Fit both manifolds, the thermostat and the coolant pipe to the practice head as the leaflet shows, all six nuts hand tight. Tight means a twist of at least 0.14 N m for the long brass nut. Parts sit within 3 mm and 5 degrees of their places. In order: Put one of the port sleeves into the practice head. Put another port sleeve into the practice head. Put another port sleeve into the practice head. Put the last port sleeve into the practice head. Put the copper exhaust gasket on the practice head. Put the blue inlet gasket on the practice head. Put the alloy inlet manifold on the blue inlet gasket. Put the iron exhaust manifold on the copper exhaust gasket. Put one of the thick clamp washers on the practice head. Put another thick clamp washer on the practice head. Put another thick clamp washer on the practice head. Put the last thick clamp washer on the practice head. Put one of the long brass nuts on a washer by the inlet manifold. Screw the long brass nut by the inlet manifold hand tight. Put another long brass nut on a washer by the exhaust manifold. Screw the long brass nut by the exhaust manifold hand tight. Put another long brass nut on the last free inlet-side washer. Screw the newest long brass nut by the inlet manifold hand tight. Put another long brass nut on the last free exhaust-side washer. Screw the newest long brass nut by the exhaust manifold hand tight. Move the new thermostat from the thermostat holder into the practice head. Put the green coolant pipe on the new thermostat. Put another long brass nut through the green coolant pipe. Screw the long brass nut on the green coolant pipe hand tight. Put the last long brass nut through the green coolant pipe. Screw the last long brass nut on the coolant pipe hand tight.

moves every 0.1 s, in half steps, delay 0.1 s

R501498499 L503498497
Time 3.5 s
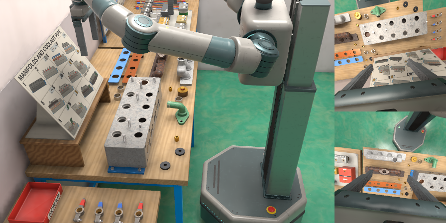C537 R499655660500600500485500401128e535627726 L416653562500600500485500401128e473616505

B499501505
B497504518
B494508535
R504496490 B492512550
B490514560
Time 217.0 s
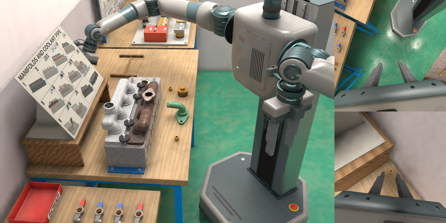C537 R379731617463588470438500578041e477655678 L569674430500600500589500546058e645631399

R484540485
R485540487
R485530489
R491522492
R496512496
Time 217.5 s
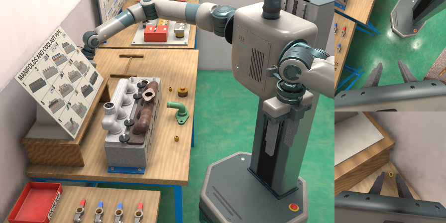C537 R375739614463588470438501578041e473657674 L569674430500600500589500546058e645631399

hold
hold
hold
R500498500500500500460
hold
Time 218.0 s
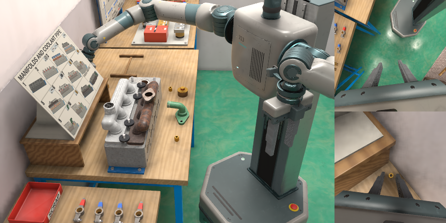C537 R375741613463588470438500578041e472658673 L569674430500600500589500546058e645631399

hold
hold
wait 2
R512478505
R527458511
R557450530
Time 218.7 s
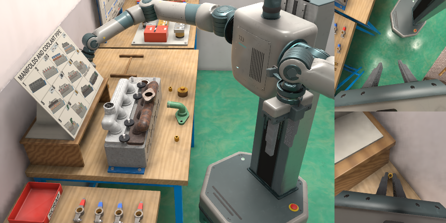C537 R375739614463588470438500578016e472658673 L569674430500600500589500546058e645631399

R583456549
R588476570
R577494579
R551518560
R526536534
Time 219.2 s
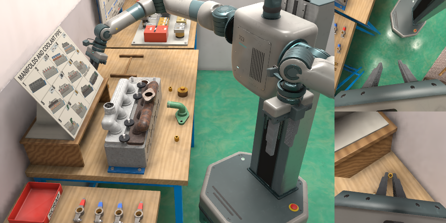C537 R390734625462588470438500578016e485654686 L570674430500600500589500546058e645631399

R510538512
R504532504
R503518503
hold
hold
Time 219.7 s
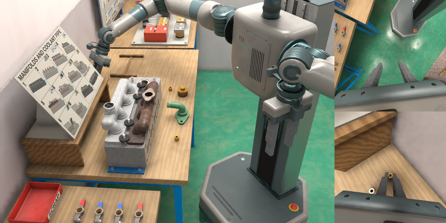C537 R392740628463588470438500578016e488655688 L569674430500600500589500546058e645631399

hold
R501498499
hold
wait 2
R503498500500500500524
hold
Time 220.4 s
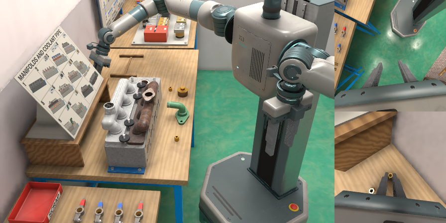C537 R392740628463588470438500578016e488655688 L569674430500600500589500546058e645631399

hold
hold
R500490500
R500478500
R500458500
R503438500
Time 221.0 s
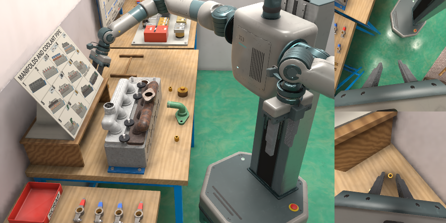C537 R391740628463588470438501578040e488655688 L569674430500600500589500546058e645631399

R503438500504500496500
R503458500513500485500e472488480
R500482500520500475500e447490457
R499494499525500469500
R500500500528500466500
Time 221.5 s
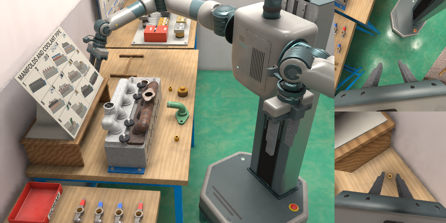C537 R392731628468591475438500578040e485653686 L570674430500600500589500546058e645631399

R503498500528500466500
R504498501528500466500
R504498501528500466500
R503498500524500471500
hold
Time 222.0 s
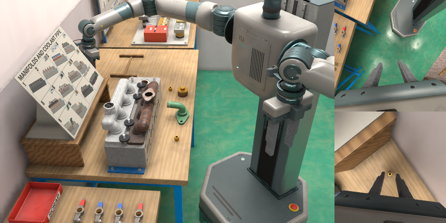C537 R391731628492599493438500578040e472652672 L569674430500600500589500546058e645631399

R503496500508500491500
hold
hold
hold
hold
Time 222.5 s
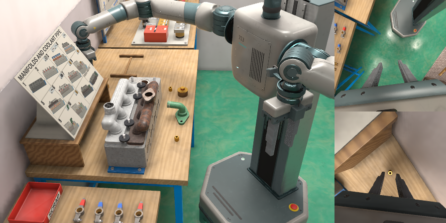C537 R392731628500600500438500578040e467652666 L569674430500600500589500546058e645631399

R501504501500480500500
R501508501500460500500
R503512500500438500500
R503514500500428500500
R503516500500422500500
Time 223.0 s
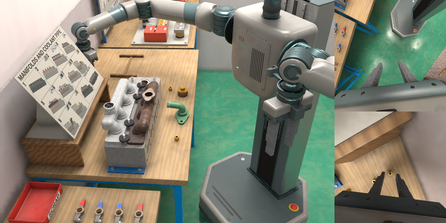C537 R392733628500600500421500562040e467652666 L569674430500600500589500546058e645631399

R503518500500422500500
R503526500499430501500e494504495
R503532500499444501500
R501534501500464500500
R501532501
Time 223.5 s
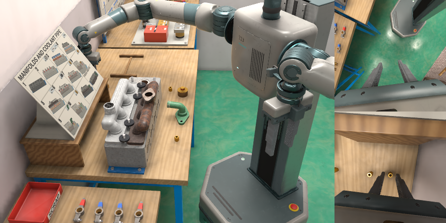C537 R392738628500600500402500517040e467653666 L569674430500600500589500546058e645631399

R501522501500494500500
R503510500500498500460
hold
hold
hold
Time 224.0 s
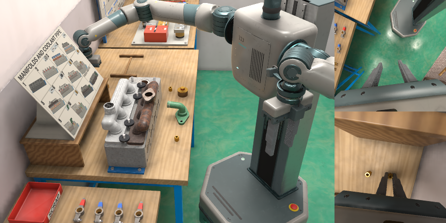C537 R392742628500600500401500512017e466655665 L569674430500600500589500546058e645631399

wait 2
R504464498499498501500
R508428497499490501500
R522388496500470500500
R539368493500448500500
R559370489500428500500
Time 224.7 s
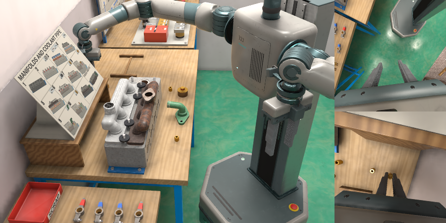C537 R394730628499600500400499503016e468652667 L569674430500600500589500546058e645631399

R573382485501416499500
R585398481501408499500
R592408476500406497500
R596416472500406497500
R599420463500406497500e525482526
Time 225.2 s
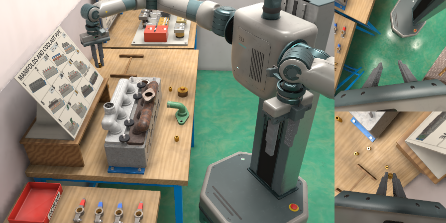C537 R409708624499600500416499445016e475646676 L569674430500600500589500546058e645631399

R597426450500404497500e513480512
R594434439501404499500e501476499
R589444424501404499500e490482488
R582452413501404499500e478480474
R575462400500406497500
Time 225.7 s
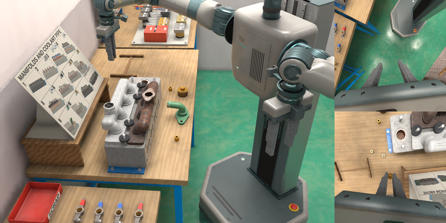C537 R428694612498600500469500405016e479643680 L569674430500600500589500546058e645631399

R569470395500406497500
R564474388500406497500
R561478385500404497500
R560480384500406497500
R559480386499406499500e448474417
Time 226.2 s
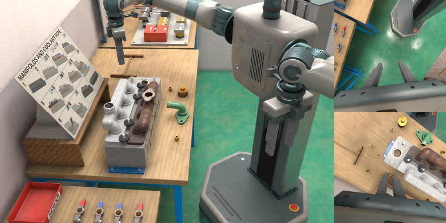C537 R441688590500600500535500406016e471639670 L569674430500600500589500546058e645631399

R559482386499406499500e449472413
R559482386500406500500e451474409
R563492381500412500500e448480393
R561512380500420500500e451490390
R548554406499442499500
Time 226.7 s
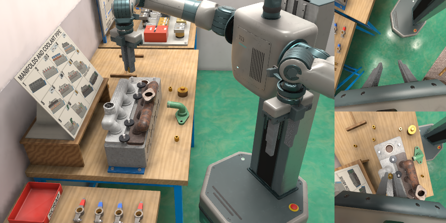C537 R453685566499600501585501448016e460633651 L569674430500600500589500546058e645631399

R530590443499464499500
R515596478
R507580495
R504548501
hold
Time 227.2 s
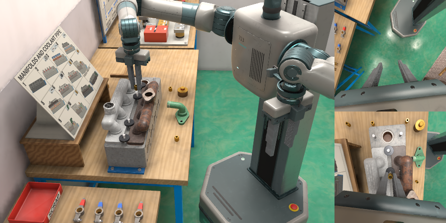C537 R458701556500600500594500467016e454639640 L569674430500600500589500546058e645631399

hold
hold
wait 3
R500500503
R499500504
hold
